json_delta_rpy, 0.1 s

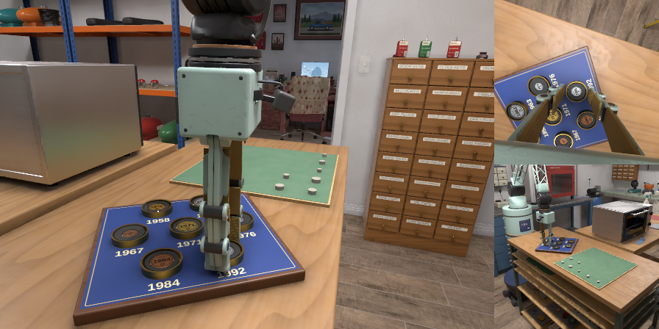R 660 -101 907, 0 1 -100, -99 -15 0, 66. Base. Camera 291 -255 1155, 90 29 -31, 32 -95 2

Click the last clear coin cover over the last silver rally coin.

{"arm": {"position": {"x": -0.2, "y": 0.0, "z": 6.7}}}
